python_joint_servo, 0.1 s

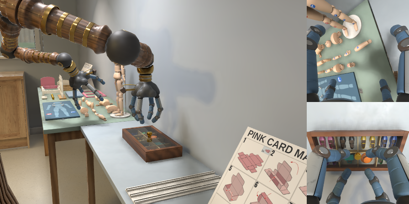R joints 30 71 -99 97 69 -84 20, 650 -44 144, 1 1 -100, 65 76 1, 60, tips 0 -40 179, 40 0 179, 0 39 178, -40 0 179. L joints 107 69 -129 144 8 -81 165, 447 467 180, 52 35 -78, 45 -89 -10, 195, tips 0 110 179, 110 0 179, 0 -110 179, -110 0 179. Torso joints 460. Base. Camera 278 -1301 500, 30 93 -21, 95 -31 0
right.servo_j([0.530, 1.231, -1.719, 1.699, 1.205, -1.459, 0.354])
right.gripper.move(0.060)
right.move_thumb(0.000, -0.040, 0.179)
right.move_index(0.040, 0.000, 0.179)
right.move_middle(0.000, 0.039, 0.178)
right.move_ring(-0.040, 0.000, 0.179)
left.servo_j([1.870, 1.206, -2.255, 2.518, 0.135, -1.419, 2.881])
left.gripper.move(0.195)
left.move_thumb(0.000, 0.110, 0.179)
left.move_index(0.110, 0.000, 0.179)
left.move_middle(0.000, -0.110, 0.179)
left.move_ring(-0.110, 0.000, 0.179)
torso.move(0.460)
base.move(0.000, 0.000, 0.000)

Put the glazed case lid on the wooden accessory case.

right.servo_j([0.539, 1.265, -1.701, 1.744, 1.243, -1.488, 0.377])
left.servo_j([1.870, 1.205, -2.257, 2.517, 0.133, -1.418, 2.881])
